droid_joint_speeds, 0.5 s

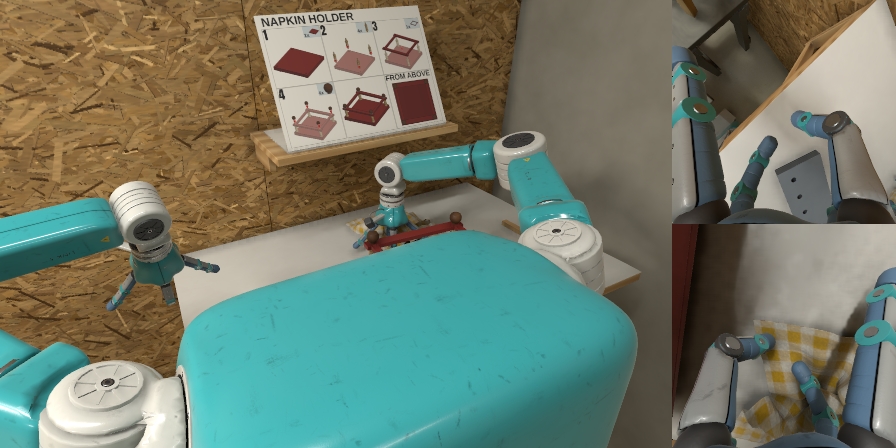R joints 86 59 -90 80 100 -75 60, 543 -319 15, -2 0 -100, 92 -40 -2, 27, tips 0 -20 123, 92 0 112, 0 20 123, -96 0 108. L joints 90 70 -69 129 -100 84 86, 440 222 145, 41 1 -91, 91 10 41, 23, tips 0 18 123, 90 0 114, 0 -18 123, -92 0 112. Torso joints 380. Base. Camera -248 178 603, 80 -35 -49, -42 -91 -4

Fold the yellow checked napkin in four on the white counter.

[-0.02, -0.02, 0.00, -0.01, -0.01, 0.02, 0.00, 0.79, 0.000, 0.000, 0.000, 0.000, 0.000, 0.000, 0.000, 0.000, 0.000, 0.000, 0.000, 0.000, 0.00, 0.00, 0.00, 0.00, 0.00, 0.00, 0.00, 0.82, 0.000, 0.000, 0.000, 0.000, 0.000, 0.000, 0.000, 0.000, 0.000, 0.000, 0.000, 0.000, 0.000, 0.000, 0.000, 0.000]
